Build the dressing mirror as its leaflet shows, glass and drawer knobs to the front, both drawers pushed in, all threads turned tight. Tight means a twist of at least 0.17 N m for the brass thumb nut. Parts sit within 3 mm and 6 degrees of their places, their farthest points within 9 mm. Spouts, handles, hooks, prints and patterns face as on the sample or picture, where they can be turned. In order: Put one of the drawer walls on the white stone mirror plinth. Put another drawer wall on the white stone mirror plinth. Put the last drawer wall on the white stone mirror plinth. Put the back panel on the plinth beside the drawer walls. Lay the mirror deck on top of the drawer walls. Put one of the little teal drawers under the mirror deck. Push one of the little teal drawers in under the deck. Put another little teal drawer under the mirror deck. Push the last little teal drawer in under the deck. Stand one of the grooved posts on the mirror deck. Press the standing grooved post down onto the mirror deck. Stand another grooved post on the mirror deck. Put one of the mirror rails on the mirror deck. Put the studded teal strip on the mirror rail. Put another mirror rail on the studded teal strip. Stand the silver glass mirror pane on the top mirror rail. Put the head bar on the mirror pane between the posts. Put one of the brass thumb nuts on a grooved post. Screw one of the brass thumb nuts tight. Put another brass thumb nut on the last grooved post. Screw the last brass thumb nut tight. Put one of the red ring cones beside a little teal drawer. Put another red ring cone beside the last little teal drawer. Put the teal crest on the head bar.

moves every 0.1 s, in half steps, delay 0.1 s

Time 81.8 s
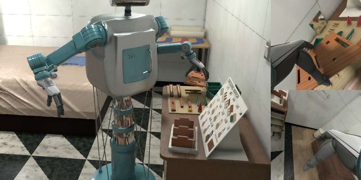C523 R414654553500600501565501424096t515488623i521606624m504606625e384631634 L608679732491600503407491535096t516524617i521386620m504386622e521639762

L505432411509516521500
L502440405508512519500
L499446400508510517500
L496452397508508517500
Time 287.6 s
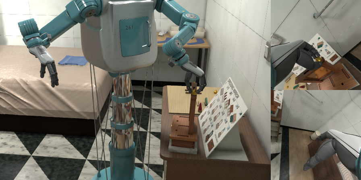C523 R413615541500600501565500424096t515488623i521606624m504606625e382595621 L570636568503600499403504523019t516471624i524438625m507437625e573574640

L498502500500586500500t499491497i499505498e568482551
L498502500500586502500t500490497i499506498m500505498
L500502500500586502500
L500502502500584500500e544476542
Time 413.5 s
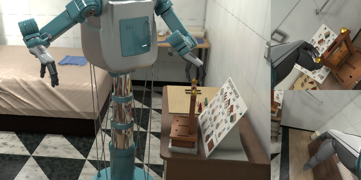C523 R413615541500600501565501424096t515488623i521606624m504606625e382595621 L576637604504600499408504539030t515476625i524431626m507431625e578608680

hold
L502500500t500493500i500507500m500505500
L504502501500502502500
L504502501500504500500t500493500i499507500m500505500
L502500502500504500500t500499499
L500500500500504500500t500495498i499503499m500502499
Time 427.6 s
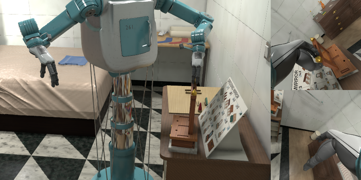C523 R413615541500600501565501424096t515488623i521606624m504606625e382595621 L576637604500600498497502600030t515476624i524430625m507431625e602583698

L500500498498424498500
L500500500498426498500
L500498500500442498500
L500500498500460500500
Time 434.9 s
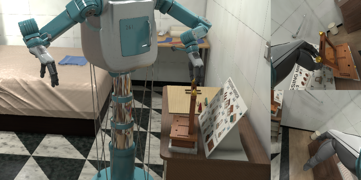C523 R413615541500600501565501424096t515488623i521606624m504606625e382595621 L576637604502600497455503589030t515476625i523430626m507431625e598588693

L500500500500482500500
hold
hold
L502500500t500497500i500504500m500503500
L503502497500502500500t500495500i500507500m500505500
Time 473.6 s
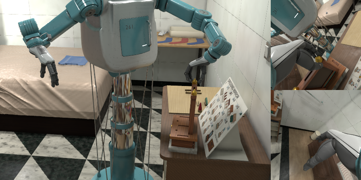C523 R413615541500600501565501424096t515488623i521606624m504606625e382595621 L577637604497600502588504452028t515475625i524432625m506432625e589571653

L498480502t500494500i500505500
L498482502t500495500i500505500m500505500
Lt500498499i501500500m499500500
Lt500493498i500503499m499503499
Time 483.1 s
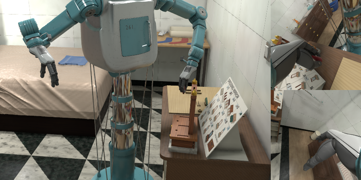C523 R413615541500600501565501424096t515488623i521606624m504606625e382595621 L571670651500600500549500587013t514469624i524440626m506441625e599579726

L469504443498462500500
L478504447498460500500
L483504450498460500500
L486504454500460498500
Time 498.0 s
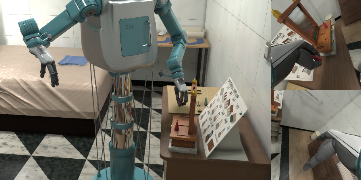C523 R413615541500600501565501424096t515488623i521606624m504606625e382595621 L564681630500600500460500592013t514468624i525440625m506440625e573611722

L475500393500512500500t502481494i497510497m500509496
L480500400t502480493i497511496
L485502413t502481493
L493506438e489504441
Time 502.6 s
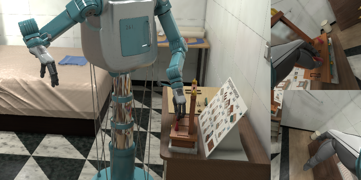C523 R413615541500600501565501424096t515488623i521606624m504606625e382595621 L559685601500600499468501595016t515469625i524438626m506438625e567617694

L500504500t500499500i500505500m500505500
Lt501495498i500502499m500501499
L500506502t502486496i499505498m500504498
L500508502t503478492i498508496m499507496
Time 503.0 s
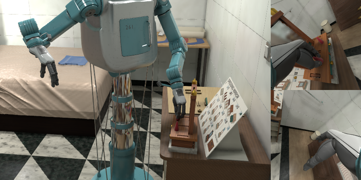C523 R413615541500600501565501424096t515488623i521606624m504606625e382595621 L559685601500600499468501595011t515467624i524441626m506440625e567617694

L500512502t503477492i498510496m499509496
L501518504502500500500i498511496m499511495
L501522504
L499522504
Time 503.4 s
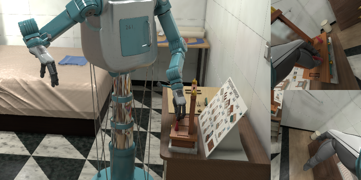C523 R413615541500600501565500424096t515488623i521606624m504606625e382595621 L559687601500600499468501595009t515465624i524441625m505441625e566618693

L499520506502498502500t502479492
hold
hold
hold
hold
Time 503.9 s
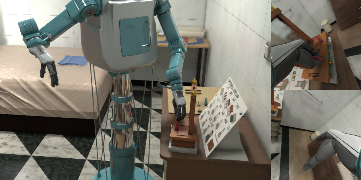C523 R413615541500600501565500424096t515488623i521606624m504606625e382595621 L559687602500600499468501595010t515466624i524441625m505441625e566618693

hold
L500508502502500500500t501489496i499505498m500505498
L500498500500500500500t500499500i500501500m500501500
L500496500t500501500i500499500m500499500
L500494500t500502500i500498500m500498500
L500482500t500502500i500498500m500497500
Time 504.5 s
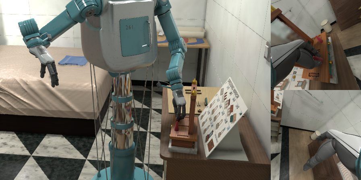C523 R414615541500600501565501424096t515488623i521606624m504606625e382595621 L559687602500600499468501595012t515467625i525440626m505441625e566618694

L500468500t500502500i500497500m500497500
L500452500t500508500i500492500m500491500e522488506
L500444502t500509500i499491500m501491500
L500452508
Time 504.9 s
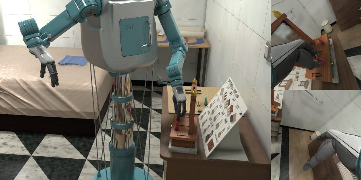C523 R413615541500600501565501424096t515488623i521606624m504606625e382595621 L559679602500600499468501595024t515473624i525434625m505433625e570616695

L501468522
L503484544
L508494566
L515498577
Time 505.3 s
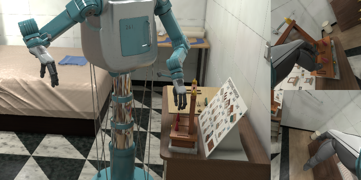C523 R413615541500600501565501424096t515488623i521606624m504606625e382595621 L559673607500600499468501595033t515477624i524429626m506429625e572615700

L516500576
L522500565500504500500
L529502551500508500500
L549512549498512500500
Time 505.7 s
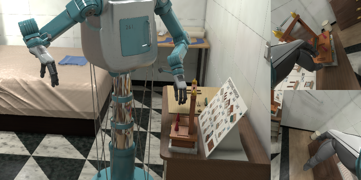C523 R413615541500600501565500424096t515488623i521606624m504606625e382595621 L562673622500600499468501595034t515477624i524429626m506429625e576611715

L571524552498510498500
L583534554498502498500e533458538
L584540549498494498500
L577538543498488498500
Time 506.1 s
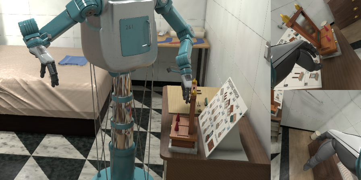C523 R413615541500600501565500424096t515488623i521606624m504606625e382595621 L576677633501600497474503596034t515477624i524429626m506429625e583602724

L565532537500486498500
L547522527500488498500
L530514518500490498500
L512508510
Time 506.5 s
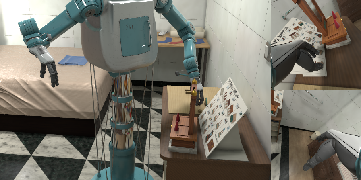C523 R413615541500600501565500424096t515488623i521606624m504606625e382595621 L590684641502600496466504594034t515477624i524429626m506429625e583600728

hold
hold
B500499501
B497491509
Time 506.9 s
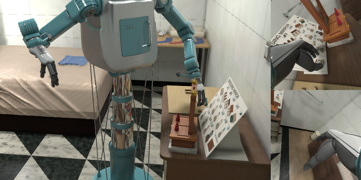C523 R413615541500600501565501424096t515488623i521606624m504606625e382595621 L591685642502600496464505593034t515477624i524429626m506429625e583600729

B493476523
L496498499500500500500 B490462536
B488454543
B488454543
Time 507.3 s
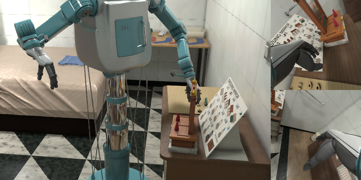C523 R413614531500600501571501430096t515488623i521606624m504606625e376595611 L582685645502600496456505590034t515477624i524429626m506429625e570600731

B490463535
B494478521
hold
hold
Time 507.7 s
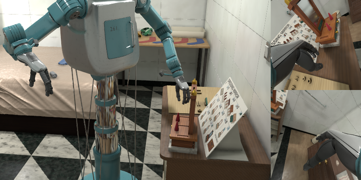C523 R411615518500600501577501436096t515488623i521606624m504606625e368595592 L570684647503600496449505586034t515477624i524429626m506429625e548600732

hold
hold
hold
hold
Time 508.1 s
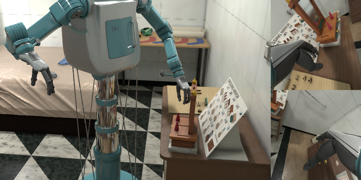C523 R412615519500600501577501436096t515488623i521606624m504606625e368595592 L571685647503600496449505586034t515477624i524429626m506429625e548600732

hold
hold
hold
L500498500
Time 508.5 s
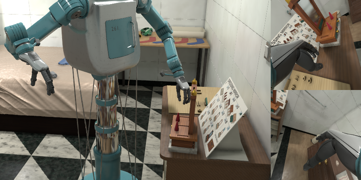C523 R412615519500600501577501436096t515488623i521606624m504606625e368595592 L571685648503600496449505586034t515477624i524429626m506429625e548600732

L500498500
hold
hold
L513506505498494498500
L527512513498486498500
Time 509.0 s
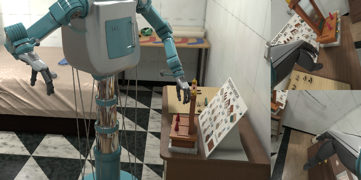C523 R412615519500600501577501436096t515488623i521606624m504606625e368595592 L571684648503600496448505586034t515477624i524429626m506429625e548600732

L546520523493476495500
L562524530490468490500
L564526541487466488500
L564522550489466488500
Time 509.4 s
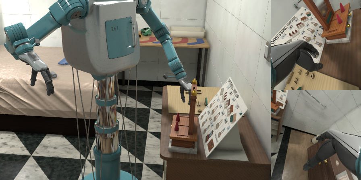C523 R412615519500600501577501436096t515488623i521606624m504606625e368595592 L582689653509599491434512574034t515477624i524429626m506429625e540605733

L562516558492464491500
L561510563495462495500
L559504567500462498500
L560500569502462502500
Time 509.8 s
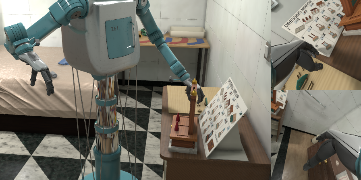C523 R412615519500600501577500436096t515488623i521606624m504606625e368595592 L594691663516598489419519556034t515477624i524429626m506429625e534609733

L560496569503462505500e515488505
L558492571504464507500
L558488571504464507500
L556488570502464508500
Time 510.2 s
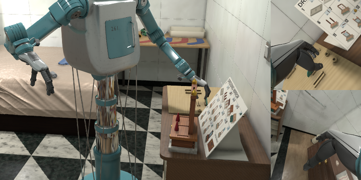C523 R412615519500600501577501436096t515488623i521606624m504606625e368595592 L606691679514599495407515532034t515477624i524429626m506429625e536607734

L548494559501468506500
L538502545501476504500
L522514526500486502500
L508520509
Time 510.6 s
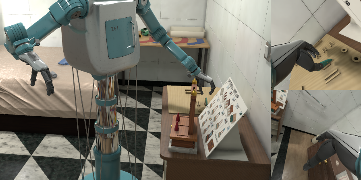C523 R412615519500600501577501436096t515488623i521606624m504606625e368595592 L616690692510599499401510510034t515477624i524429626m506429625e539605734

L500516500
L500506498
hold
hold
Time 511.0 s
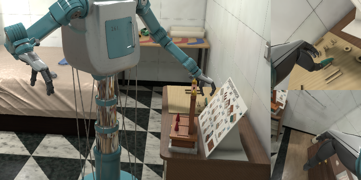C523 R412615519500600501577501436096t515488623i521606624m504606625e368595592 L617693693510599499401510508034t515477624i524429626m506429625e539607731

hold
L500518498t501494500i500505500m500504500
L500534498500500498500
L498540498i500506500m500504500
L498534498t500495500i500506500m500504500
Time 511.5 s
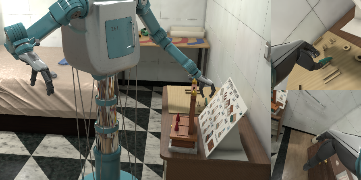C523 R412615519500600501577501436096t515488623i521606624m504606625e368595592 L617696692511599499401511508026t515474624i524433626m506432625e539609728

L500524498i500506500m500504500
L500512500t500496500i500506500m500504500
L500506502t500496500i500506500m500504500
L500504500t500496500i500506500m500504500
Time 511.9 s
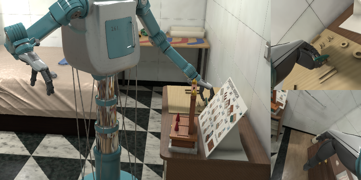C523 R412615519500600501577501436096t515488623i521606624m504606625e368595592 L617702692511599499401511508014t515468624i524440626m506437625e538612723

L500502500t500496500i500506499m500504500
L500502500t500496500i500506499m500504500
Lt500495500m500504500
L500500500t499500500i499500500m500504500
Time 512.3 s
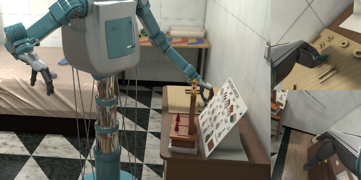C523 R412615519500600501577501436096t515488623i521606624m504606625e368595592 L617702692511599499401511508005t516464625i524446626m506442625e538612723

Lm500504500
Lm500504500
Lm500505500
Lt502484495i499508497m500505497
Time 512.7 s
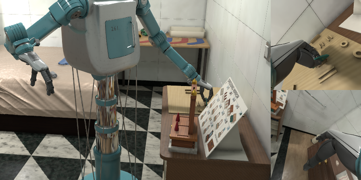C523 R412615519500600501577501436096t515488623i521606624m504606625e368595592 L617702692511599499401511508004t515465625i523446626m506446626e538612723

Lt504469487i497514494m499511493
Lt505461479i496519491m499516489
hold
L500498500i496520490m499517489
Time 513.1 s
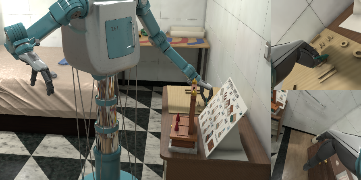C523 R412615519500600501577501436096t515488623i521606624m504606625e368595592 L617702692511599499401511508000t515461624i522447625m505447625e538612723

Lt506464480
hold
L500498500
L500486500
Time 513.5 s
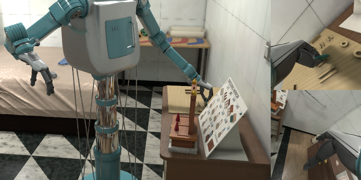C523 R412615519500600501577501436096t515488623i521606624m504606625e368595592 L617702692511599499401511508000t516461624i524447625m508447625e538612723

L499470496
L493454479e503480534
L485444458500502500500
L480438437
